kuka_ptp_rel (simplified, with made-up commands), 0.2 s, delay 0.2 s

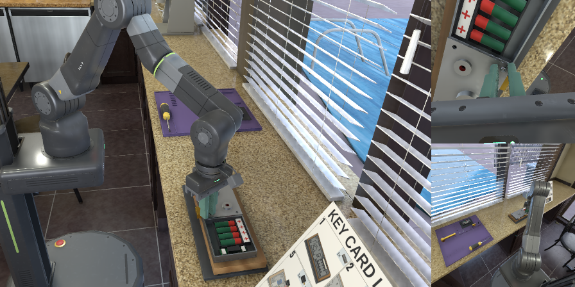R joints 45 50 68 0 62 -165, 436 -467 938, 0 0 -100, -86 -50 0, 14. Torso joints 481. Base. Camera 261 -1140 1544, 23 83 -51, 97 -24 5

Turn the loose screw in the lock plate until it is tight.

PTP_REL {A1 0.03, A2 -0.03, A3 0.03, A4 0.06, A5 0.07, A6 23.20}
GRIP(0.0)
